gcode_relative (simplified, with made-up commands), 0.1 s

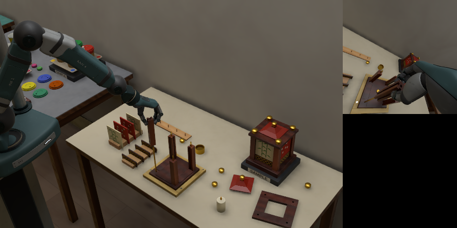R 409 424 306, 3 -3 -100, 61 79 0, 20, tips 15 30 124, 24 64 125, 7 65 125. Base. Camera 1317 -664 1361, -48 65 -59, 83 55 -7

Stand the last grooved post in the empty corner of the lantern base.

G91 G1 X0.1 Y0.2 Z-1.4 A0.2 B-0.1 C0.1 S4.8
